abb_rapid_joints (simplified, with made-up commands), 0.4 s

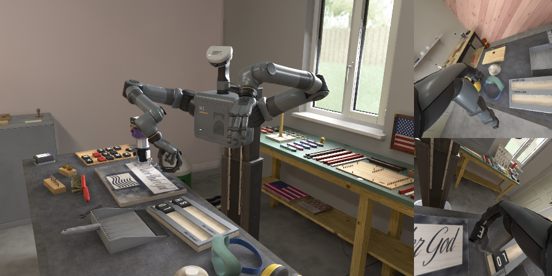R joints 95 53 -86 113 132 -61 -65, 413 16 137, 3 -4 -100, -67 74 -5, 42, tips 17 17 123, 26 76 124, 6 76 124, -13 42 57. L joints 69 133 -52 115 -77 70 -145, 426 412 358, 0 1 -100, -90 -43 -1, 96, tips 17 13 122, 29 -106 123, 6 -107 125, -18 -107 121. Torso joints 703. Base. Camera 1333 1165 674, -68 -68 -27, -71 71 1
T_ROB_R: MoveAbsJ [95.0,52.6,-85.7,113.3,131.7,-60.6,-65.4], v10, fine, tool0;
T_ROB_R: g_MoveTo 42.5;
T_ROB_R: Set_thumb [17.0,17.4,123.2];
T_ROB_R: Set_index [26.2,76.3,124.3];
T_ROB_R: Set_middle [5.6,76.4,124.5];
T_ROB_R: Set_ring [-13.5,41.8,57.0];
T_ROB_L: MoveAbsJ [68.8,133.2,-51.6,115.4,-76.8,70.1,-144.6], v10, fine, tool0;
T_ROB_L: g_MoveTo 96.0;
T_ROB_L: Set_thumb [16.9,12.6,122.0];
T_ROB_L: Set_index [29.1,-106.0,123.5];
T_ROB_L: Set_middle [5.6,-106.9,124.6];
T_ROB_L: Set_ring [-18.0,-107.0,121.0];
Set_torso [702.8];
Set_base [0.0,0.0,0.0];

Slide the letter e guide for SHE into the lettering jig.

T_ROB_R: MoveAbsJ [89.5,25.1,-84.5,84.5,127.5,-81.0,-97.2], v300, fine, tool0;
T_ROB_R: g_MoveTo 27.5;
T_ROB_R: Set_thumb [18.1,29.5,121.5];
T_ROB_R: Set_index [25.3,69.7,123.4];
T_ROB_R: Set_middle [5.6,70.4,123.3];
T_ROB_R: Set_ring [-13.2,41.0,57.4];
T_ROB_L: MoveAbsJ [68.8,133.6,-51.8,115.9,-76.8,69.8,-144.4], v10, fine, tool0;
Set_torso [705.2];
Set_base [-0.1,0.0,0.0];
